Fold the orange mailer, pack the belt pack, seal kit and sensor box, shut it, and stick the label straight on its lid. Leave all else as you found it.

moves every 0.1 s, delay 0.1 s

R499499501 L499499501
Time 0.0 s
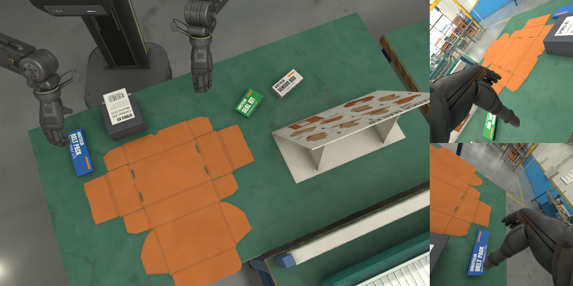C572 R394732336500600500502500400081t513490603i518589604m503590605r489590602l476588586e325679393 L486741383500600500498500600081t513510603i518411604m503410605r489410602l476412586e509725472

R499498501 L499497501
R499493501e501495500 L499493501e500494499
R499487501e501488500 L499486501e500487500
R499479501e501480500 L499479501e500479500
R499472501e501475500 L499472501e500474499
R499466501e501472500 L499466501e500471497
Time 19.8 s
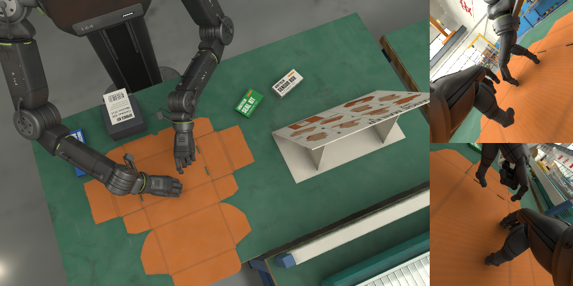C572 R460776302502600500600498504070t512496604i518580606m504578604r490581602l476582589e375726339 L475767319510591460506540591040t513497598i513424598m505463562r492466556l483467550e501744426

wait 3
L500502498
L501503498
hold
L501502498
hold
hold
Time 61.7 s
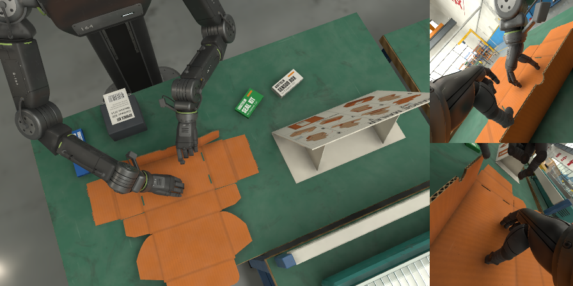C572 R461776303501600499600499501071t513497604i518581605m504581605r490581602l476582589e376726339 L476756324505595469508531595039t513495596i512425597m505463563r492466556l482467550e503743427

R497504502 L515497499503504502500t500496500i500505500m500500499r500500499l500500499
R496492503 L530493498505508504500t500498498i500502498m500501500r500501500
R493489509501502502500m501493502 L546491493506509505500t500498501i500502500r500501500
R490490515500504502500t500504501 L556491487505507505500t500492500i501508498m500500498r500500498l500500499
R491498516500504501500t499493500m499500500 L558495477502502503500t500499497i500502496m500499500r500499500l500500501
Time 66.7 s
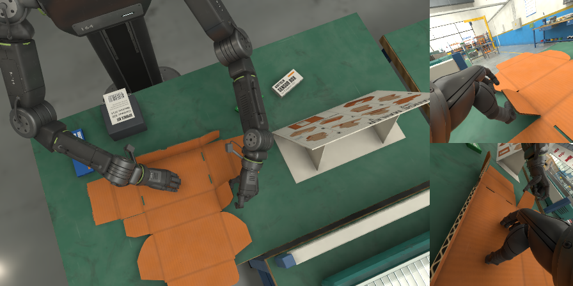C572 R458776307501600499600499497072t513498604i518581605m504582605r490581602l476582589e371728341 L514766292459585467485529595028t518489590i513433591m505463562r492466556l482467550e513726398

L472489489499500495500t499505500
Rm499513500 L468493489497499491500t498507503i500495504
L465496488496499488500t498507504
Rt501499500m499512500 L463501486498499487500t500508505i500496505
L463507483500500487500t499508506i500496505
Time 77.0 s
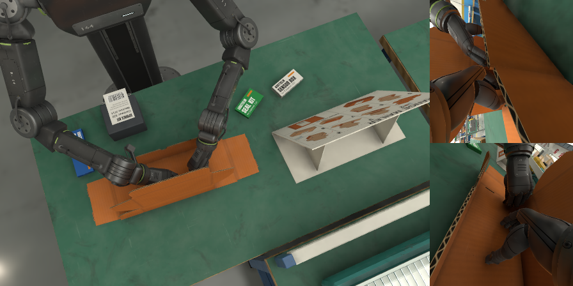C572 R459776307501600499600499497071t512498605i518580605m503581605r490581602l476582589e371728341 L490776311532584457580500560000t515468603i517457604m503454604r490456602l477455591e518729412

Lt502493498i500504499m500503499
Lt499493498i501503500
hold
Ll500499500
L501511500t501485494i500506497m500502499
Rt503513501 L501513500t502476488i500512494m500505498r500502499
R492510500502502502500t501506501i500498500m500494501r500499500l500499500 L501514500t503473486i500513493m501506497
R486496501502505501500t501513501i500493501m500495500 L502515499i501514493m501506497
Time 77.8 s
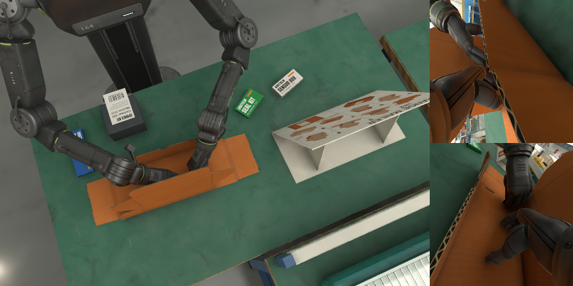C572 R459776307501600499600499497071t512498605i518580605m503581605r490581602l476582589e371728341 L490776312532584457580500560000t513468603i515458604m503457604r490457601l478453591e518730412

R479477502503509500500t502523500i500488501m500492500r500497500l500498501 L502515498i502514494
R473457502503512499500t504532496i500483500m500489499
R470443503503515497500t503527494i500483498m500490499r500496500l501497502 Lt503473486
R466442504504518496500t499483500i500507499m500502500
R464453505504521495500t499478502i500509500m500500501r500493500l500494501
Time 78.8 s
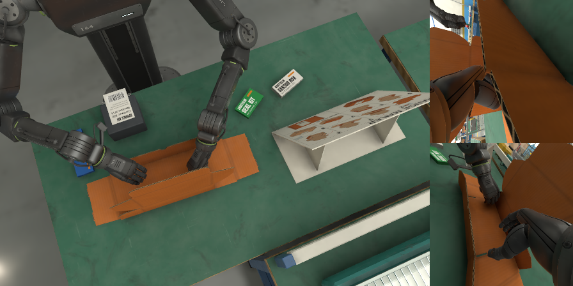C572 R437754312510599505590493457051t513508605i518571605m503571605r490571602l477573592e345726347 L490776311532584456580500560000t513468603i516459604m504458603r490458601l478453591e518730412

R466502508506525493500t500502500i500499500m500499500r500499500l500499500
R467503508506525494500t500508499i500496500m500497500e466497529
R471510507506525493500t500499500i500499500m500499500r500499500l500499500
R476521503506524493500t500499500
R482535499506522492500
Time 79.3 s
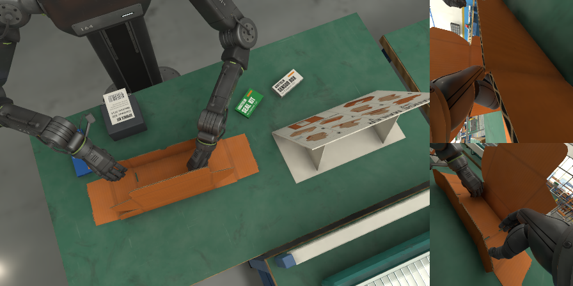C572 R424754315522597507569490429047t513511605i518569605m503570605r489572602l477573592e331726358 L490776311532584456580500560000t513468603i517458604m504458603r490458601l477453591e518729412

R488548495506521492500
R495550489505518493500
R502543481
R510531473502506498500
R518518466
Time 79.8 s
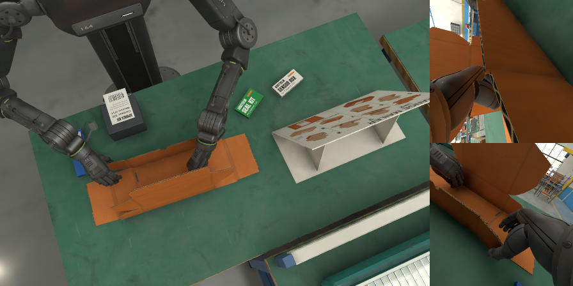C572 R420769313534594507547490412050t513508605i518571605m503570605r490572602l477573592e330732369 L490776311532584456580500560000t513468603i517458604m504458603r490458601l477453591e518729412

R526508464
R534503468
R540501476
R544501487
R539501494
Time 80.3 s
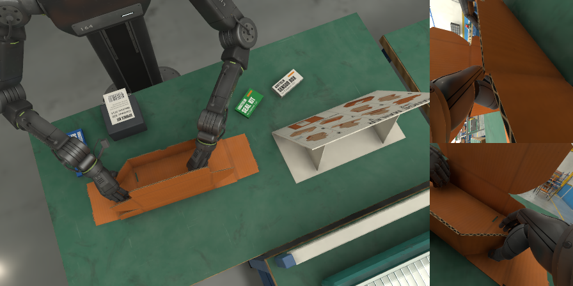C572 R429773301535593508545490411052t512507605i518571605m503570605r489572602l477573592e343736362 L490776311532584456580500560000t513468603i517459604m504458603r490458601l477453591e518729412

R527501498t501502500
Rt501503500
hold
Rt502503500
hold
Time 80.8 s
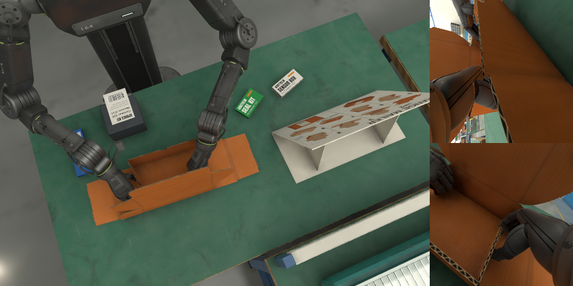C572 R439773300535594507545490411051t511507605i518571605m503570605r489572602l477573592e351739360 L490776311532584456580500560000t513468603i517459604m504458603r490458601l477453591e518729412

hold
Rt502502500
hold
R502502497t503501500
R503503496
hold
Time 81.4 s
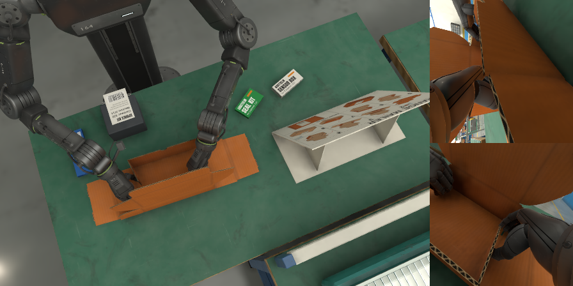C572 R439773300535594507545490411050t513509604i518571605m503570605r490572602l477573592e352739360 L490776311532584456580500560000t513468603i517459604m504458603r490458601l477453591e518729412

hold
R502502498
Rt501501500
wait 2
R496494495t500497500i500503500m500503500r500502500l500503500
R489485490i500502500l500502500
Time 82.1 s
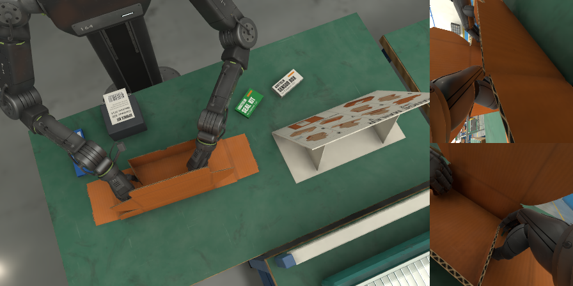C572 R440774300535594507545490411050t513509604i518571605m503571605r490572602l477573592e352739360 L490776311532584456580501560000t513468603i517459604m504458603r490458601l477453591e518729412

R474476483501499501500t500491500i500507500m500507500r500507500l501504499
R459471478503498501500t500496500i500502500m500502500r500502500l500501500
R444473476505495503500t500492499i500506500m500506500r500506500l500505498
R437479476507492504500t500497500i500503500m500503500r500503500l500503499
R441493472507489504500t500493500i500508500m500508500r500508500l500507497
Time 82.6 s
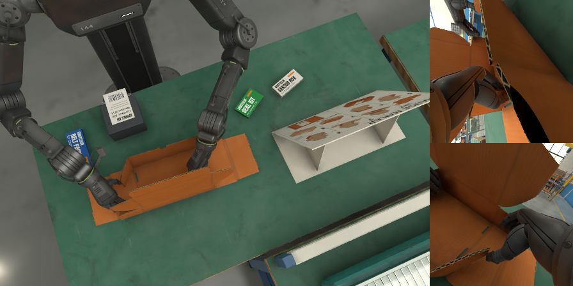C572 R426765293533594511548493413066t513500604i518578605m503578605r489578602l477579590e344733355 L490776311532584456580501560000t513468603i517459604m504458603r490458601l477453591e518729412

R452507467506488503500t500491499i500510499m500511500r500511500l500509496
R475522463504488502500t500492499l500507497
R497530463502489501500i500504499l500504498
R521528475
R535522491
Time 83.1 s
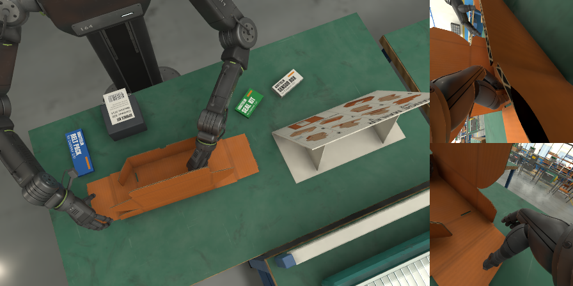C572 R413769281527594522561500421081t513490603i518589604m503589605r489590602l477587586e339724348 L490776311532584456580500560000t514468603i517459604m504458603r490458601l477453591e518729412

R536513509500502501500
R529508523500507501500
R519504531499511501500
R512503533499514501500
R511502530498515503500
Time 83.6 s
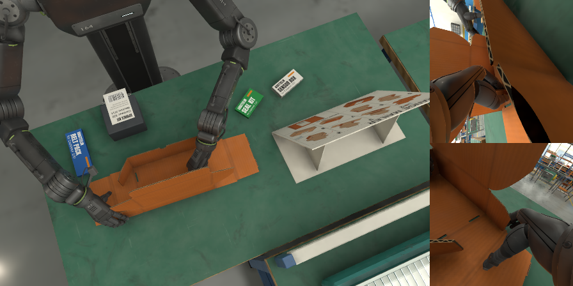C572 R423774287527594520557501418081t513489603i518589604m503589605r489590602l477588586e346728348 L490776311532584456580501560000t514468603i517459604m504458603r490458601l477453591e518729412

R514502527498515505500
R521502523497514506500
R527501521497513506500t500501500i500499500m500499500r500499500
R534501519498509504500
R541501517i500499500l500499500
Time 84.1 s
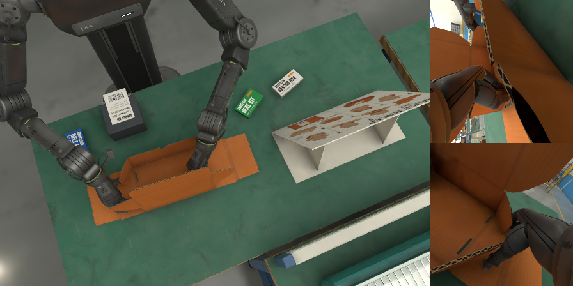C572 R429774297525596511540501408081t513490603i517588604m503589605r489589602l477588586e347735356 L490776311532584456580500560000t514468603i517459604m504458603r490458601l477453591e518729412

R545501516
R548501515t500501501i502499501m500499500r500499500
R549501515
R546502514i507499501e533505497
R532501509t505500500i504500499
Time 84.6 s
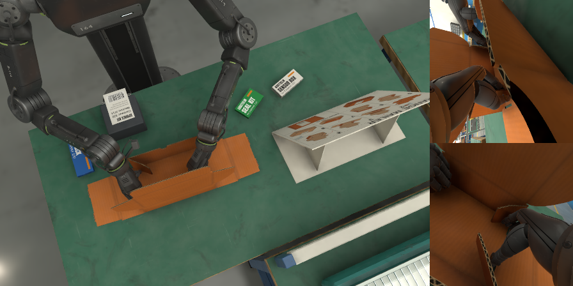C572 R445774303524597510536500407081t509492604i517586605m503588605r489588603l477587586e360740358 L490776311532584456580500560000t514469604i517460603m504459603r490458600l477453591e518729412

R518501504t504499500
Rt503499500i500503499
Ri499504499
Rt502498500m501501500
Ri499502499
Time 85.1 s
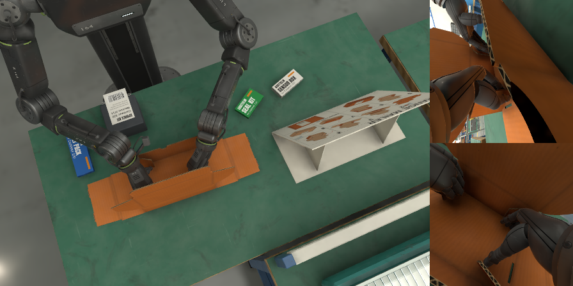C572 R451774305524597510537500407081t513492604i519586605m503587605r489588603l477587586e366740357 L490776311532584456580500560000t514469604i517460603m504459603r490458600l477453591e518729412

Rt501498500
hold
Rt500498500i500501500
Rt499498500
hold
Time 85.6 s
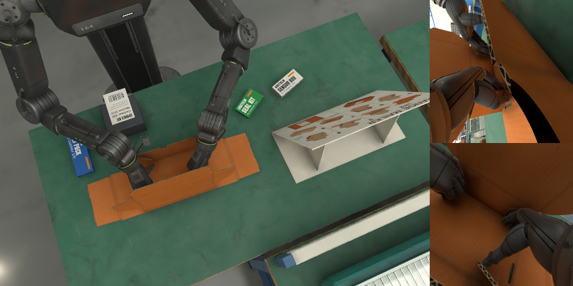C572 R451774305524597510537500407081t514491604i518588605m503587605r489588603l477587586e366740357 L490776311532584456580500560000t514469604i517460603m504459603r490458600l477453591e518729412

hold
Rt499499499
hold
Rt499499500m500501499
hold
Rt500499500
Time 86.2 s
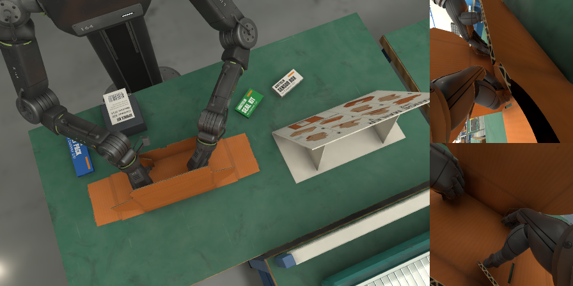C572 R451774305524597510537501407081t513491603i518588605m503587605r489588603l477587586e366740357 L490776311532584456580500560000t514469604i517460603m504459603r490458600l477453591e518729412

Rm500502500
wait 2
Rt499500500
R498501498t500501500i500499500
R485501494m501500500
R470502488t500501500i500499500m500499500r500499500
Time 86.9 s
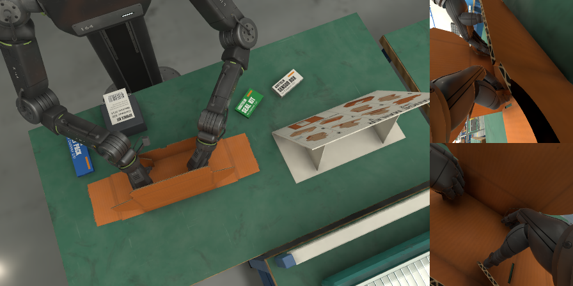C572 R451774305524597510537500407081t512491604i518587605m503588605r489588603l477587586e366740357 L490776311532584456580500560000t514469604i517460603m504459603r490458600l477453591e518729412

R452502483m500498500
R442501480500500500500t500501500i500499500m500498500r500498500l499500501
R444495486496500500500m500498500
R452488497492500500500t500502501i500498500m500497500l500498502
R466478513486501500500r500498500l501497502
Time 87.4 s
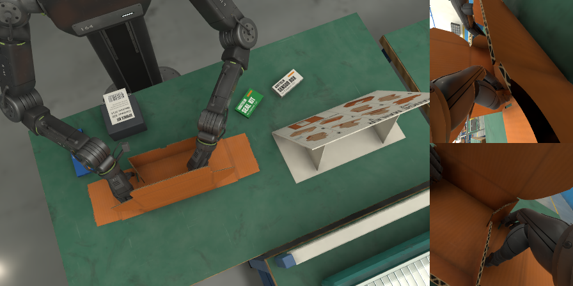C572 R435774300524597509537500407079t513494604i518585605m504586605r490586603l476587586e352737358 L490776311532584456580500560000t514469604i517460603m504459603r490458600l477453591e518729412

R479470526481501499500m499500500l501499500
R495469535481501499500m500499500l500498501
R509473538484501499500
R524482534489500500500m500499500
R534489525
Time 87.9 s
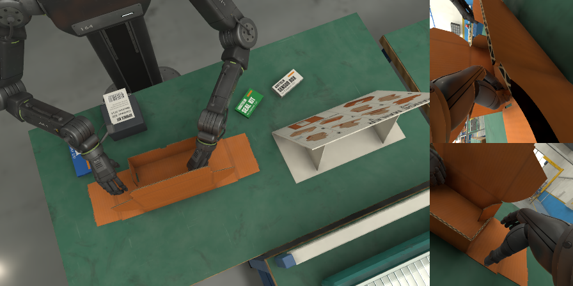C572 R426765307525596490536481409076t513495605i518583605m503584605r490584602l477582589e340738368 L490776311532584456580500560000t514469604i517460603m504459603r490458600l477453591e518729412

R534495509498500500500e529512499
R528496495e525506490
R517498490
R507500492
R492501497
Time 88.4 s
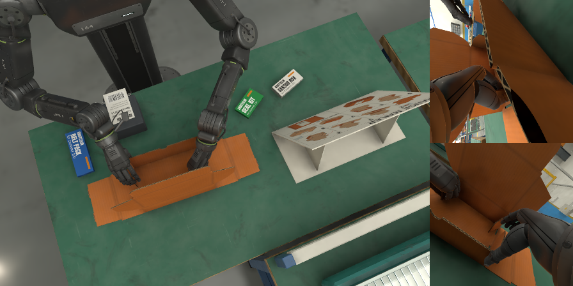C572 R437760313525595483536475410076t512495605i518583605m503583605r490584602l477582589e349742368 L490776311532584456580500560000t514469604i517460603m504459603r490458600l477453591e518729412

R477503498500498500500t500501499
R461504488500493500500
R450504474500488501500t500497499i500503500m500503500r500503500l500504498
R447506460501485506500
R450508451501484511500t500499500i500501500m500501500r500501500l500502499
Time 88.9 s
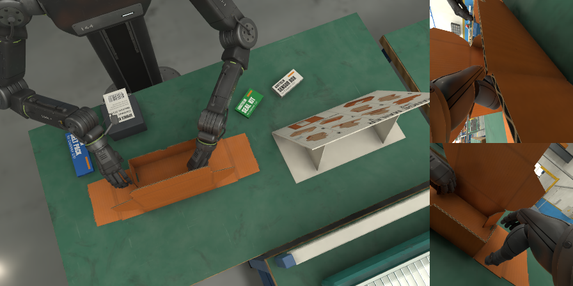C572 R428761310526595484541474413077t512495604i518585605m503584605r490585603l477583589e339737367 L490776311532584456580501560000t514469604i517460603m504459603r490458600l477453591e518729412

R459509451500485515500t500496499i500503499m500504500r500504500l500503498
R469509457500488516500m500504500
R481507470500492512500
hold
R497502492
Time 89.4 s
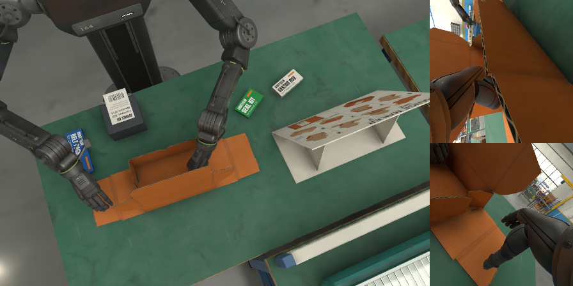C572 R412764294512599488560483422081t512490603i518589604m503589605r489590603l477585587e329723356 L490776311532584456580500560000t514469604i517460603m504459603r490458600l477453591e518729412

hold
R501501498500500501500
hold
hold
hold
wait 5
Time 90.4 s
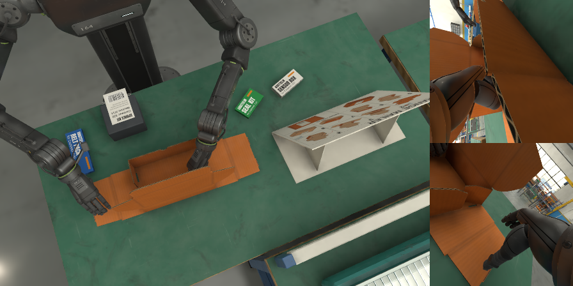C572 R411764292510599488562485423081t512489603i518589604m503589605r489590602l477586587e329722354 L490776311532584456580500560000t514469604i517460603m504459603r490458600l477453591e518729412

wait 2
Ri499500500m500495500r500498500
Ri497500500m500472495r500482500l500495502
Ri496500500m501453478r500459490l502473504
Ri496500500m502457464r502449465l505450487
Rm502477467r502466457l505456466
Rr502486468l502478461
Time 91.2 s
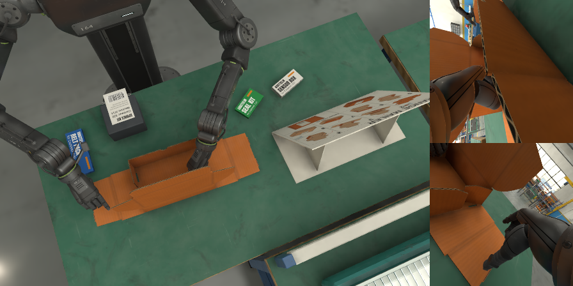C572 R411764292510599488562485423065t512489603i514589604m504543584r490547590l480555590e329722354 L490776311532584456580500560000t514469604i517460603m504459603r490458600l477453591e518729412

Rm500498493r501498487l501497476
Rm500500495r500499495l501500493
Rr500500497l500500497
hold
hold
hold
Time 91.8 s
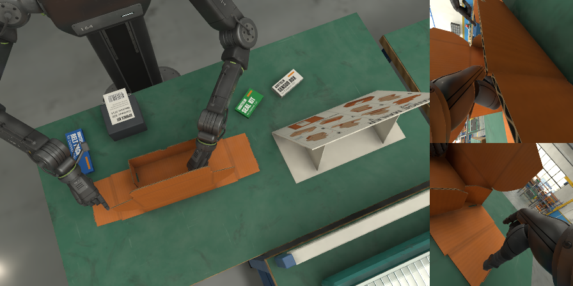C572 R411764292510599488562485423061t512489603i513588604m505537562r492533556l482533550e329722354 L490776311532584456580500560000t514469604i517460603m504459603r490458600l477453591e518729412

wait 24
R493508498499500503500t500507501i500496501
R485515497498500505500t500509501i500492501
R478521496497499507500t500509498i500488493
R476523496497499508500t500508493i500492490
R476524496497499508500t500510488i500494487
R478525496497499508500t500510489i500496492
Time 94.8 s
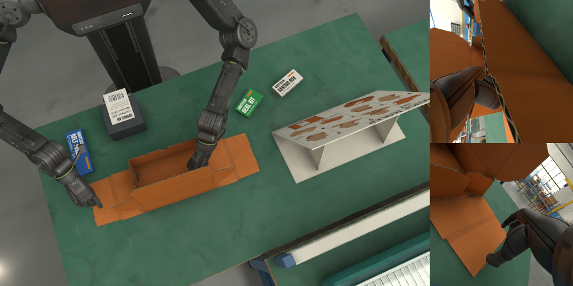C572 R406768291505599486563486423044t512499603i513574604m505537562r492533556l482533550e327721356 L490776311532584456580500560000t514469604i517460603m504459603r490458600l477453591e518729412

R484526497t500506499i500495499r500501499
R492526498t500500499i500499498
R501520500t500502499i500499499
R508512501t500511496i501491497m500500498r500500498l501500498
R509506502t500501498i500500499m500500501r500499500l501500500
